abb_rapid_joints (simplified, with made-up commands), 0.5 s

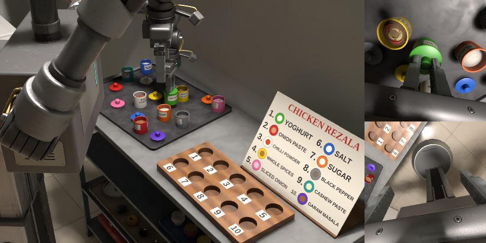R joints 146 1 -94 112 -60 50 -147, 317 27 497, 0 0 -100, 0 -100 0, 110. L joints 88 92 -115 101 -63 -5 80, 292 628 86, 0 0 -100, -31 -95 0, 16. Torso joints 829. Base. Camera 418 -1132 1110, -4 83 -56, 100 4 0
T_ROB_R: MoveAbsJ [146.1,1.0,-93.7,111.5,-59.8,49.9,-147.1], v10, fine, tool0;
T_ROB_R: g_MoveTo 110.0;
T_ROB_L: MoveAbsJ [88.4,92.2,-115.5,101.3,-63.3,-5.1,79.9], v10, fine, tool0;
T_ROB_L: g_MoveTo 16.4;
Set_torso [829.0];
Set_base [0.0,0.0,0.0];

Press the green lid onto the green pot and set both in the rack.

T_ROB_R: MoveAbsJ [146.1,1.2,-93.5,111.9,-59.7,49.7,-146.8], v10, fine, tool0;
T_ROB_L: MoveAbsJ [89.3,93.0,-113.8,102.4,-66.0,-5.1,80.3], v30, fine, tool0;
T_ROB_L: g_MoveTo 0.0;
Set_base [0.1,0.0,0.0];
